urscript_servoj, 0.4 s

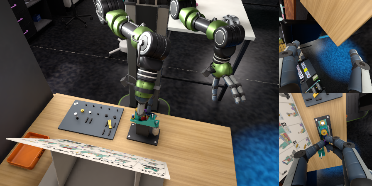R joints -39 23 76 -28 -75 -130, 546 105 1021, -5 1 -100, -99 16 6, 1, tips 0 -10 144, 12 8 146, -12 7 145. L joints 29 -16 118 0 -97 0, 413 404 1009, 61 33 -72, -63 -34 -69, 126, tips 0 75 145, 12 -74 147, -12 -74 147. Torso joints 816. Base. Camera 952 165 1533, -68 -13 -72, -20 98 1
servoj([-0.6876, 0.4052, 1.3327, -0.4850, -1.3089, -2.2664]) # right
rq_move(254) # right
set_thumb([0.000, -0.010, 0.144]) # right
set_index([0.012, 0.008, 0.146]) # right
set_middle([-0.012, 0.007, 0.145]) # right
servoj([0.5025, -0.2856, 2.0568, -0.0019, -1.6995, -0.0038]) # left
rq_move(0) # left
set_thumb([0.000, 0.075, 0.145]) # left
set_index([0.012, -0.074, 0.147]) # left
set_middle([-0.012, -0.074, 0.147]) # left
set_torso([0.816])
set_base([0.000, 0.000, 0.0000])

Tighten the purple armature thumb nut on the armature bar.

servoj([-0.7145, 0.5435, 1.1125, -0.6508, -1.7381, -1.4820]) # right
rq_move(255) # right
set_thumb([0.000, -0.003, 0.141]) # right
set_index([0.012, 0.002, 0.144]) # right
set_middle([-0.012, 0.003, 0.144]) # right
servoj([0.5039, -0.2867, 2.0581, -0.0014, -1.6993, -0.0052]) # left
set_base([0.000, 0.000, -0.0001])
